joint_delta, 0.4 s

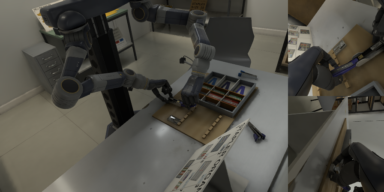R joints 41 72 -129 117 -13 -38 30, 408 -10 773, 71 4 -71, -1 100 5, 10, tips 14 28 125, 16 62 126, 7 44 68, -10 41 61, -21 41 55. L joints 21 76 -92 68 103 -53 -57, 539 -15 798, 13 -1 -99, 5 100 0, 9, tips 15 -30 124, 15 -63 126, 6 -44 66, -10 -41 58, -21 -40 53. Torso joints 492. Base. Camera 914 -574 1397, -62 50 -61, 71 69 -16

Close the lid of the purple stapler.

R499502501500502500500490t501506499i500495499m500500499r500501499l500500500 L501535511512556433543491t501494499i501507498m500500500r499499499l500500499 T499 B500500500
